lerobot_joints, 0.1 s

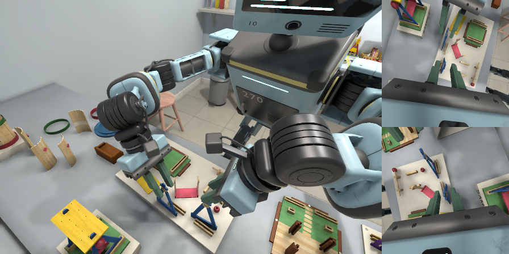R joints 119 10 -71 54 -80 84 -52, 643 1 924, -5 50 -87, 100 10 0, 26. L joints 126 36 -77 86 -76 77 -24, 602 111 982, 14 -48 -86, -97 -26 -1, 25. Torso joints 324. Base. Camera 784 217 1326, -57 -52 -64, -69 72 2
{"right_j1.pos": 118.9, "right_j2.pos": 10.1, "right_j3.pos": -71.2, "right_j4.pos": 54.3, "right_j5.pos": -80.0, "right_j6.pos": 84.2, "right_j7.pos": -52.1, "right_grip.pos": 23, "left_j1.pos": 126.1, "left_j2.pos": 35.9, "left_j3.pos": -77.0, "left_j4.pos": 86.4, "left_j5.pos": -76.4, "left_j6.pos": 77.3, "left_j7.pos": -23.9, "left_grip.pos": 23, "t1.pos": 324.2, "forward.pos": 0.0, "left.pos": 0.0, "turn_left.pos": 0.0}

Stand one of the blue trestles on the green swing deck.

{"right_j1.pos": 118.6, "right_j2.pos": 10.1, "right_j3.pos": -71.3, "right_j4.pos": 54.3, "right_j5.pos": -80.2, "right_j6.pos": 84.0, "right_j7.pos": -52.2, "right_grip.pos": 23, "left_j1.pos": 126.0, "left_j2.pos": 35.9, "left_j3.pos": -77.0, "left_j4.pos": 86.4, "left_j5.pos": -76.4, "left_j6.pos": 77.3, "left_j7.pos": -23.9, "left_grip.pos": 23, "t1.pos": 324.2, "forward.pos": -0.2, "left.pos": -0.2, "turn_left.pos": 0.0}
